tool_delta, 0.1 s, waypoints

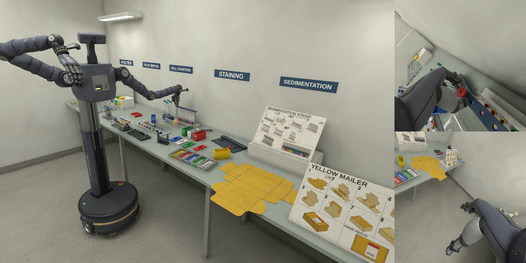R -654 177 1200, 0 100 0, 82 0 -57, 96, tips 15 -12 123, 21 106 124, 4 106 125, -13 107 122, -28 104 102. L -206 576 2305, 0 100 0, 41 0 -91, 29, tips 15 -25 124, 24 -69 125, 6 -69 125, -10 -40 66, -21 -40 59. Base. Camera 777, 1 36 93, 100 -2 0

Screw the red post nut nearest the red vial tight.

R500500500t500500500 L498500501500500502492t500495500i500503500m500504500r500500500l500501501 B500500500
